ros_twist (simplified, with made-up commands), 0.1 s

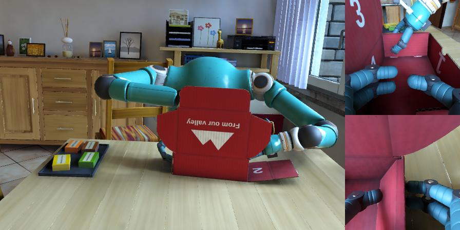R 592 -71 32, 66 -3 -75, 2 -100 6, 29, tips 0 -35 131, 12 13 131, -12 11 131. L 556 111 71, 1 -96 -28, -100 1 -9, 13, tips 0 15 129, 12 -15 131, -12 -16 131. Base. Camera 1553 61 422, -96 -14 -24, -15 99 3

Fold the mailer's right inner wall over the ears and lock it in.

right_twist: {linear: {x: -0.003, y: -0.005, z: -0.005}, angular: {x: -0.12, y: -0.09, z: 0.00}}
right_gripper: {position: 0.024}
right_thumb: {thumb_x: 0.000, thumb_y: -0.010, thumb_z: 0.010}
right_index: {index_x: 0.000, index_y: -0.014, index_z: 0.000}
right_middle: {middle_x: 0.000, middle_y: -0.015, middle_z: 0.000}
left_twist: {linear: {x: 0.000, y: 0.000, z: 0.000}, angular: {x: 0.00, y: 0.00, z: 0.00}}
left_gripper: {position: 0.012}
left_thumb: {thumb_x: 0.000, thumb_y: 0.000, thumb_z: 0.000}
left_index: {index_x: 0.000, index_y: 0.000, index_z: 0.000}
left_middle: {middle_x: 0.000, middle_y: 0.000, middle_z: 0.000}
cmd_vel: {linear: {x: 0.000, y: 0.000}, angular: {z: 0.00}}
